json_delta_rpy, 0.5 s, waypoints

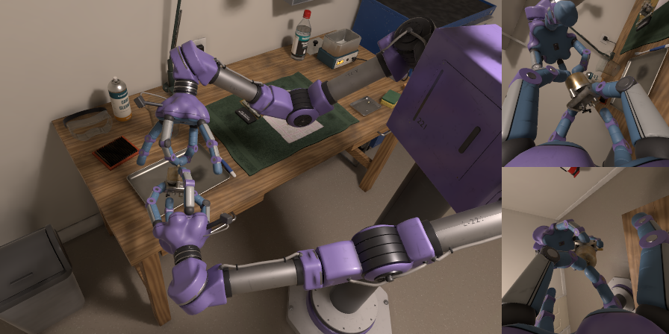R 712 -179 295, 26 71 -66, -60 -42 -69, 2, tips 0 -11 164, 115 0 177, 0 11 164, -115 0 177. L 727 -131 256, -4 -100 0, -95 4 -32, 38, tips 0 27 176, 60 0 179, -3 -30 178, -59 0 178. Camera 782 438 993, -27 -61 -75, -95 30 10

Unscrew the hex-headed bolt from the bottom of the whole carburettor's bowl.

{"right": {"position": {"x": 1.4, "y": 2.4, "z": -1.8}, "rotation": {"roll": -0.5, "pitch": -1.3, "yaw": 1.4}, "grip": 0.00, "thumb": {"thumb_x": 0.0, "thumb_y": 8.0, "thumb_z": -6.0}, "index": {"index_x": 0.1, "index_y": 0.0, "index_z": -0.1}, "middle": {"middle_x": 0.0, "middle_y": -13.0, "middle_z": -10.0}, "ring": {"ring_x": 0.2, "ring_y": 0.0, "ring_z": 0.1}}, "left": {"position": {"x": 0.3, "y": 1.9, "z": -0.9}, "grip": 0.12, "thumb": {"thumb_x": 0.0, "thumb_y": -27.9, "thumb_z": -16.0}, "index": {"index_x": -0.2, "index_y": 0.0, "index_z": 0.0}, "middle": {"middle_x": 1.8, "middle_y": 51.6, "middle_z": -43.7}, "ring": {"ring_x": -0.1, "ring_y": 0.0, "ring_z": -0.1}}}
